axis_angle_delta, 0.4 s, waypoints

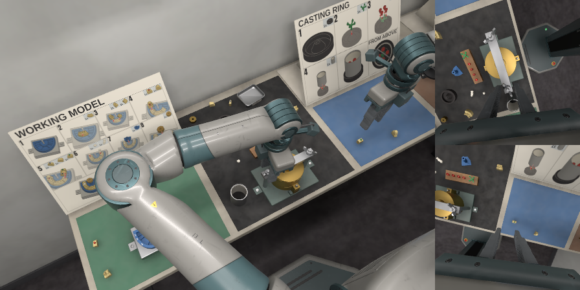R 435 -264 1013, 0 0 -100, 9 -100 0, 38. L 458 60 967, 0 0 -100, -99 17 0, 38. Base. Camera 161 344 1810, 45 -20 -87, -47 -88 -4

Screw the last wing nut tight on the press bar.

right position: 0.0 0.0 0.0; rotation: 0.03 0.71 0.70 0.3
left position: 0.0 0.0 2.0; rotation: 0.13 0.77 -0.62 0.3
base: 0.0 0.0 0.0
